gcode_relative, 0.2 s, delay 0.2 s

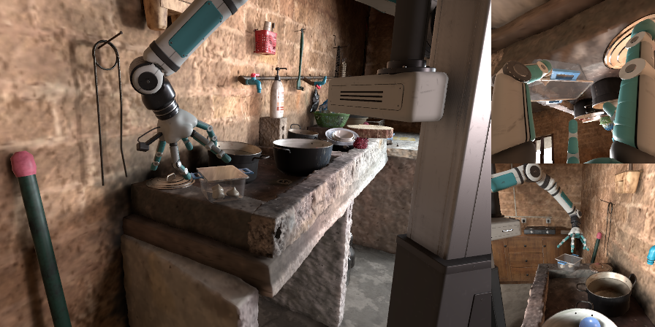R 292 532 173, 37 -42 -83, 76 -38 53, 114, tips 0 -66 147, 111 -36 131, 38 52 147, -38 53 147, -112 -37 129. Camera -536 582 350, 95 -22 -23, -22 -97 0

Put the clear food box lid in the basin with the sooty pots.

G91 G1 X0.7 Y-10.1 Z-1.5 A2.6 B7.2 C3.3 S149.2
M100 (thumb) 0.0 -7.2 0.1
M100 (middle) 3.8 5.8 0.1
M100 (ring) -4.3 5.7 0.1
